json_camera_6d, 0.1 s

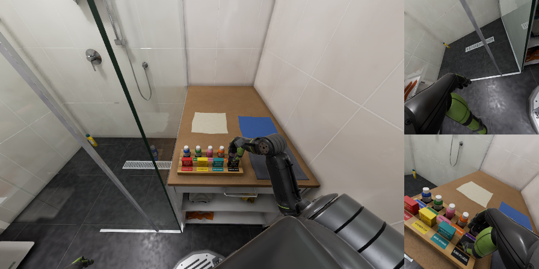R 144 95 632, -28 70 66, -13 -71 70, 33, tips 15 22 125, 21 71 126, 4 71 125, -12 72 122, -27 74 109. L -404 516 467, 7 84 54, 45 46 -77, 96, tips 15 12 123, 21 -106 124, 4 -106 125, -13 -107 122, -28 -104 102. Base. Head -27 42. Camera 1420, 0 -74 -67
{"right": {"position": [0.144, 0.095, 0.632], "rotation": [-0.952, -0.105, -0.288, -0.133, -0.705, 0.696], "gripper": 0.033, "thumb": [0.015, 0.022, 0.125], "index": [0.021, 0.071, 0.126], "middle": [0.004, 0.071, 0.125], "ring": [-0.012, 0.072, 0.122], "little": [-0.027, 0.074, 0.109]}, "left": {"position": [-0.404, 0.516, 0.467], "rotation": [0.891, -0.299, 0.340, 0.447, 0.459, -0.768], "gripper": 0.096, "thumb": [0.015, 0.012, 0.123], "index": [0.021, -0.106, 0.124], "middle": [0.004, -0.106, 0.125], "ring": [-0.013, -0.107, 0.122], "little": [-0.028, -0.104, 0.102]}, "base": [0.000, 0.000, 0.000], "head": [-0.471, 0.732]}

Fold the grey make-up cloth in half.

{"right": {"position": [0.145, 0.078, 0.618], "rotation": [-0.952, -0.105, -0.288, -0.134, -0.704, 0.698], "gripper": 0.033, "thumb": [0.015, 0.022, 0.125], "index": [0.021, 0.072, 0.126], "middle": [0.004, 0.071, 0.125], "ring": [-0.012, 0.071, 0.122], "little": [-0.027, 0.074, 0.109]}, "left": {"position": [-0.404, 0.516, 0.467], "rotation": [0.891, -0.299, 0.340, 0.447, 0.458, -0.768], "gripper": 0.096, "thumb": [0.015, 0.012, 0.123], "index": [0.021, -0.106, 0.124], "middle": [0.004, -0.106, 0.125], "ring": [-0.013, -0.107, 0.122], "little": [-0.028, -0.104, 0.102]}, "base": [0.000, 0.000, 0.000], "head": [-0.474, 0.730]}
